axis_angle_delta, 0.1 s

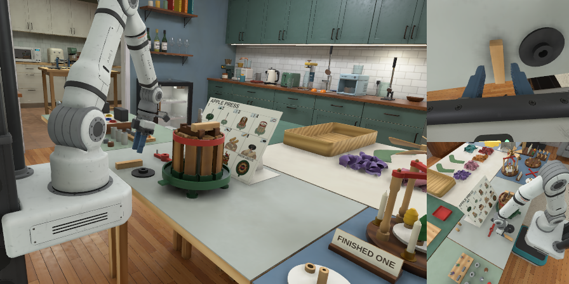R 342 243 74, -25 2 -97, -7 -100 0, 40. Base. Camera -151 -797 428, 63 73 -26, 77 -63 7

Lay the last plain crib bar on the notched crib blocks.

position: -0.2 0.1 -2.3; rotation: -0.94 -0.31 0.15 0.2
base: 0.0 0.0 0.0
